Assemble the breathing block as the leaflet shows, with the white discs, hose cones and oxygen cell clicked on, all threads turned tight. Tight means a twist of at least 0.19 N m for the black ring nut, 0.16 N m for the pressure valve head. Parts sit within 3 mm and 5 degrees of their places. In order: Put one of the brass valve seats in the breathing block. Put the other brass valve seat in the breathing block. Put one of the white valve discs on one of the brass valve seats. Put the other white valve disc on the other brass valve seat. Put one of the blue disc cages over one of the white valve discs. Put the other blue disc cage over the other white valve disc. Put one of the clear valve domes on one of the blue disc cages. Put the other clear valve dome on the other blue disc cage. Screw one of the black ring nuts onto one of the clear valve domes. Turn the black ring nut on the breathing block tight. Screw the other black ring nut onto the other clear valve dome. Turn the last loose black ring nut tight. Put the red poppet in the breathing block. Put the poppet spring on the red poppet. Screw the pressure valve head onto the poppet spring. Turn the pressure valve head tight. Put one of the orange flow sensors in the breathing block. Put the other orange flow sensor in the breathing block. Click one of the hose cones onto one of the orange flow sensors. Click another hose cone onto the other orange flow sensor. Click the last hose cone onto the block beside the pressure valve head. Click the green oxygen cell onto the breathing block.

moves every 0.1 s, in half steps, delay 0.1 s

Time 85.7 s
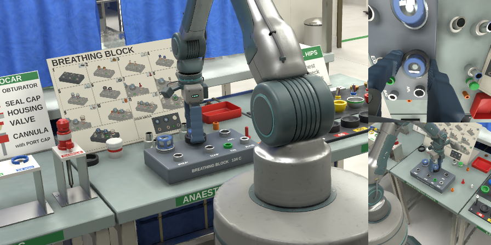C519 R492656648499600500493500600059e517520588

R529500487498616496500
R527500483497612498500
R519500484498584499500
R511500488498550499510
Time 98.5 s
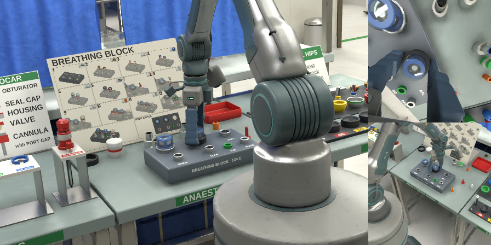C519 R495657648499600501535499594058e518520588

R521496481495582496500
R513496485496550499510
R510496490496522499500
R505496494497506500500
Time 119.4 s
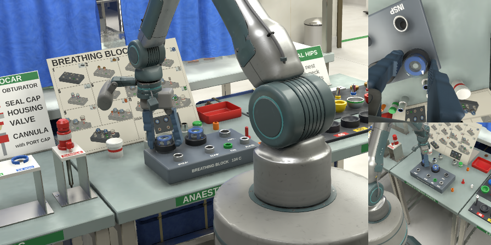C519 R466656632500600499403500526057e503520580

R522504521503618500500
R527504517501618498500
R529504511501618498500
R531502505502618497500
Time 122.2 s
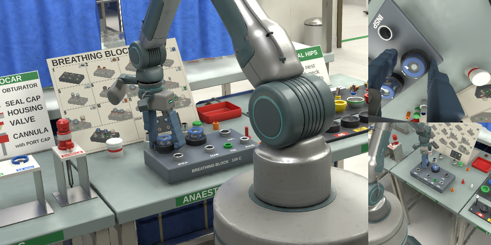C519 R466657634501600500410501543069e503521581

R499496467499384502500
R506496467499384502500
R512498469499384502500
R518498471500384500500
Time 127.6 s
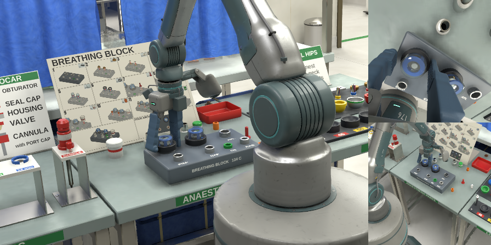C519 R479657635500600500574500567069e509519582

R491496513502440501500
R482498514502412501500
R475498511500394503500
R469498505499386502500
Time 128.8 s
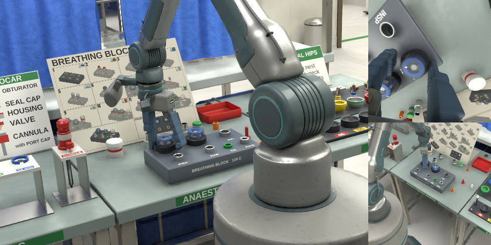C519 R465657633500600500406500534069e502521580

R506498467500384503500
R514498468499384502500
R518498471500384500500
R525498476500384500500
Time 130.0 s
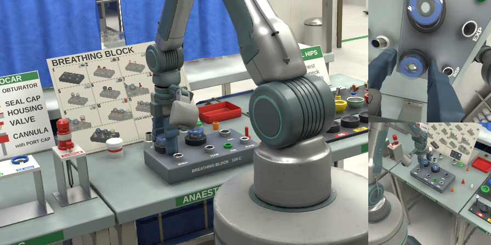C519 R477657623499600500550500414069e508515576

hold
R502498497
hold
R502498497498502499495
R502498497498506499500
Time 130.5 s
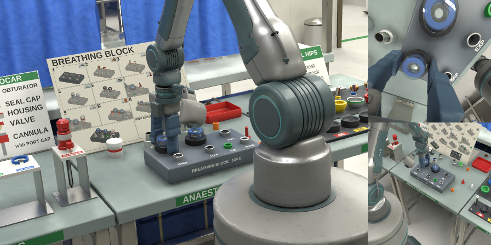C519 R477657625500600500560501420059e508515576

R497498493498530499500
R490498490498558499500
R483498490498586499500
R476498492498606499500
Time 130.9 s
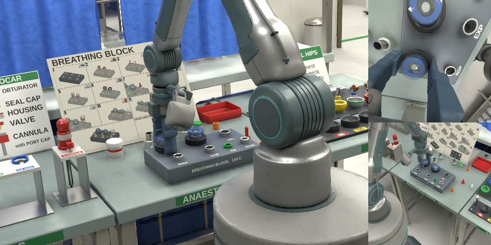C519 R475657623500600501535501406059e508515576

R474498498499616502500
R475498504499616502500
R477498511500616503500
R480498518500616503500
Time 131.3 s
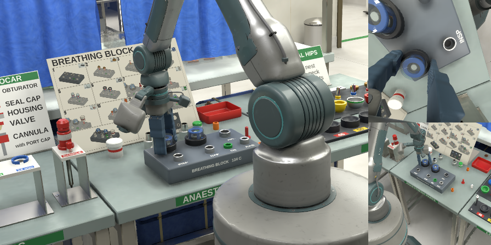C519 R469657624501600500455501411059e504517576

R485498521500616503500
R490498525502618501500
R496498526502618501500
R502498528502616501500
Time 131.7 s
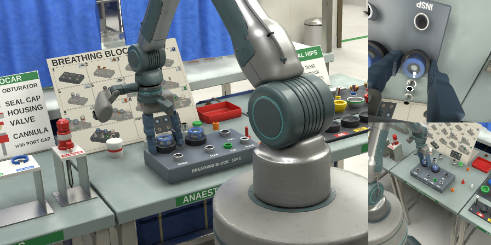C519 R465657628500600499403500475059e502519578

R509498529501616498500
R514498528501616498500
R522496524501616498500
R525496520501616498500
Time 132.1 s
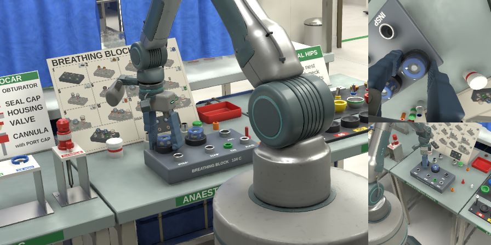C519 R466657634499600499417500556059e503521581

R531498515500616497500
R533496509500616497500
R535496503500616497500
R535498496498616496500
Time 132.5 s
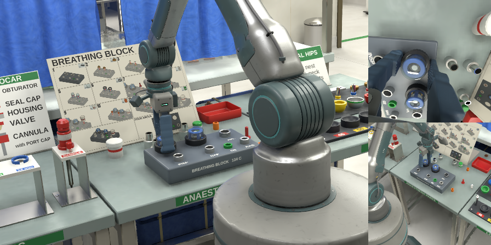C519 R471657638499600501487499599059e506521583

R534498490498616496500
R531496485497610498500
R523496485497582498500
R515496489497550498510
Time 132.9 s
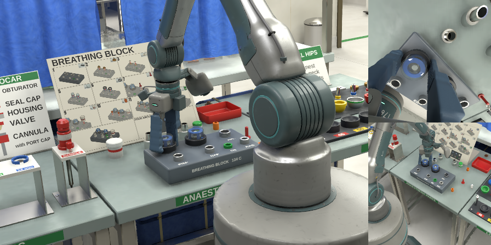C519 R477657636499600501563499578059e508519582

R509496491497522498500
R506496495
hold
R501498498499500502500
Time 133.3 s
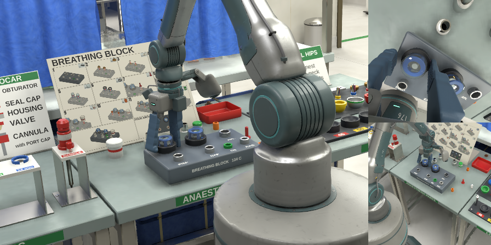C519 R478657635500600500574499568069e509519582

hold
R501498498
hold
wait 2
R498498506500472500500
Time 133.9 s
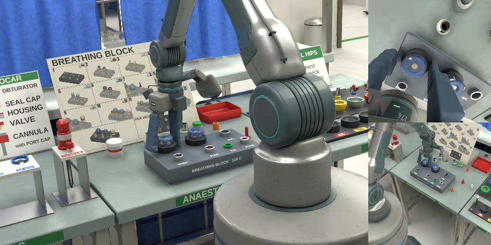C519 R478657635500600500574500567069e509519582

R493498513500440500500
R482498514500412500500
R475498511502394501500
R469498505502386501500
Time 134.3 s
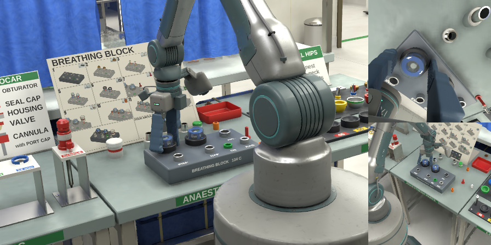C519 R476657637500600500544500590069e508520583

R470496500502384501500
R471496492499384502500
R472498484499384502500
R475498480500384503500
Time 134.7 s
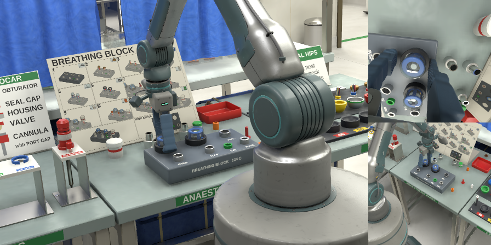C519 R470657638501600500463500593069e505522583

R480498473500384503500
R487496471500384503500
R492498470499384502500
R499498467499384502500
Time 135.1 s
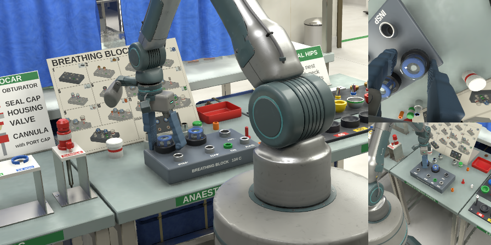C519 R465657633500600500406500534069e502521580

R506498467499384502500
R514496468499384502500
R518498471500384500500
R525498476500384500500
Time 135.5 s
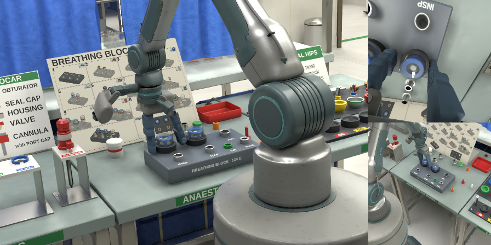C519 R466657626500600500412500452069e503519577

R529498481499384502500
R532496486499384502500
R535498493500384500500
R534498500500384500500
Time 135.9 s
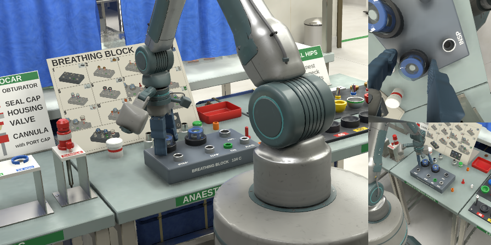C519 R471657622499600500478500403069e505516575

R530498507500390500500
R521498508500416500500
R511498508501448498486
R504498505501476498500
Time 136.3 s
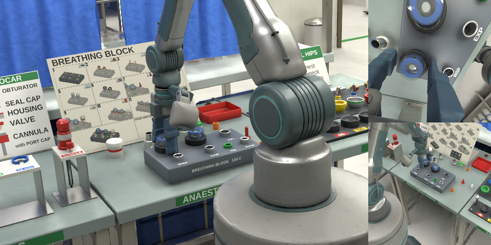C519 R477657623499600500550500414069e508515576

hold
hold
hold
hold
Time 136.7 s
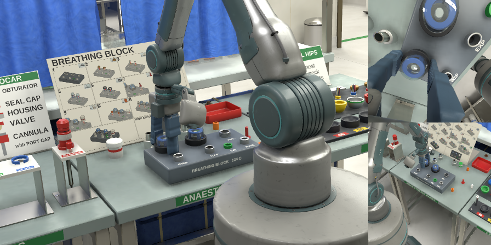C519 R477657624500600500560501420059e508515576

R504498498498502499495
hold
R502498497498506499500
R497498493498528499500
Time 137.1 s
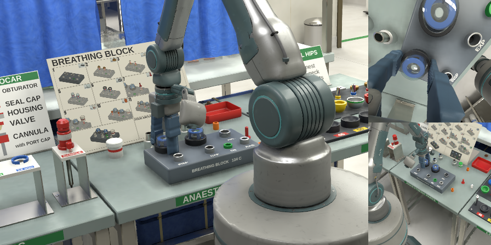C519 R477657624500600500559500419059e508515576

R491498491498554499500
R484498491498582499500
R479498492498600499500
R477498498499608502500
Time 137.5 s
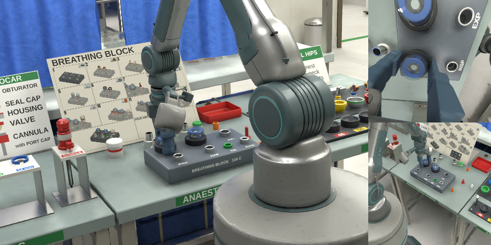C519 R474657623501600501518501402059e507516576

R476498502499610502500
R477498508499610502500
R481496513499610502500
R484496518502610501500
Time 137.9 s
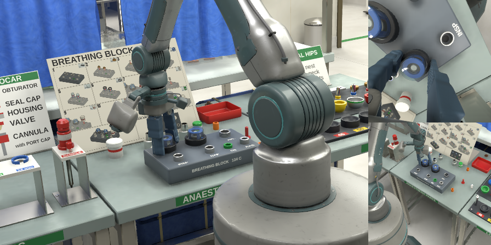C519 R468658624501600500443500418059e504517576

R489496522502612501500
R494496525502612501500
R498496526502610501500
R506496526503610500500
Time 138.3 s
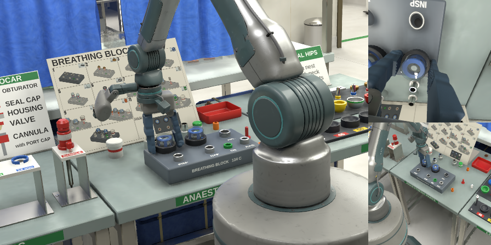C519 R465658629500600499401500484059e502519579

R510496527501610498500
R517496525501610498500
R521496522501610498500
R526496519501610498500
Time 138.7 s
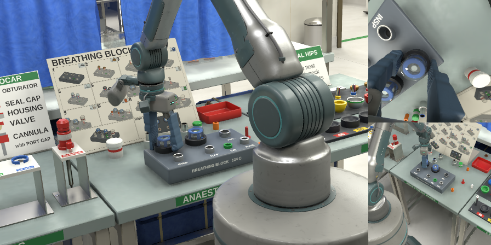C519 R467658635499600499420500559059e503521581

R529496514501610496500
R531496508500610497500
R533494502500610497500
R532494496498608496500
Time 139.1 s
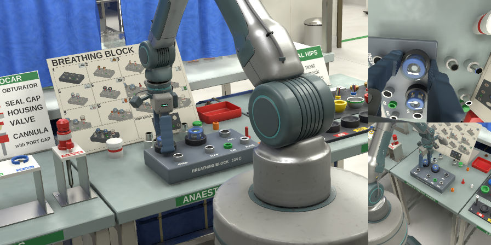C519 R471658638499600500487499599059e505521583

R530494492498604496500
R524494490497578498500
R516494492498550499500
R509494494498524499500
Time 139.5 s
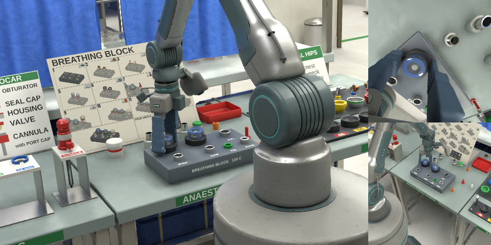C519 R476658637500600501545499589059e508520582

hold
hold
R504494498499514502500
R507494497499526502500
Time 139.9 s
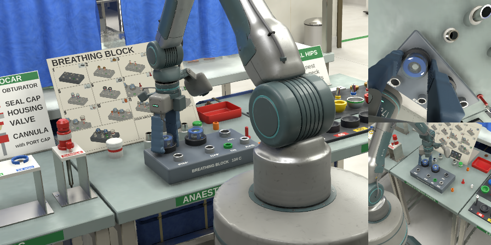C519 R477658636501600501554499584058e508520582

R505494496499530502507
R504494498499526502505
hold
R503494500500508500500
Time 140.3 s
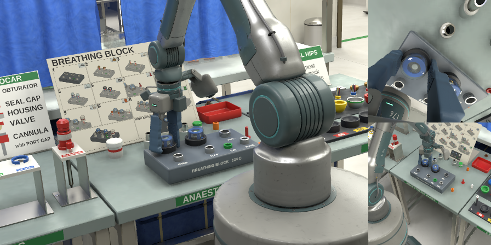C519 R478658636500600500566500575059e509519582

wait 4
R503494500500506500510
hold
hold
hold
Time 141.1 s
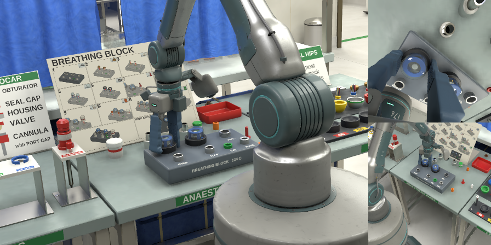C519 R478658636500600500567500574062e509519582

hold
hold
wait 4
R500500497
hold
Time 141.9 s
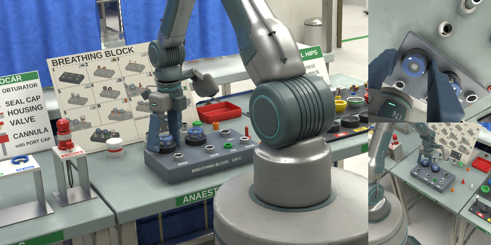C519 R478657636500600500568500573069e509519582

hold
hold
R501484498
R503466500
R503438500
